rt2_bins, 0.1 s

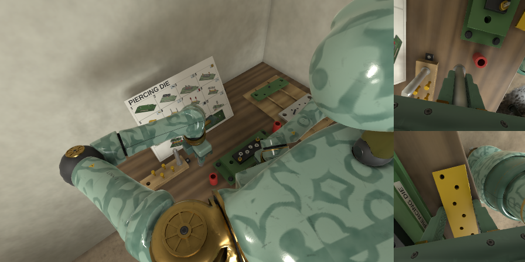R 258 -68 6, 0 0 -100, -99 -12 0, 47. L 367 150 130, 0 0 -100, -97 -25 0, 18. Base. Camera -12 215 779, 60 -12 -79, -33 -94 -12

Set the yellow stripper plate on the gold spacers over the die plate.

0 128 128 129 128 128 128 168 128 128 128 128 128 128 254 128 128 128
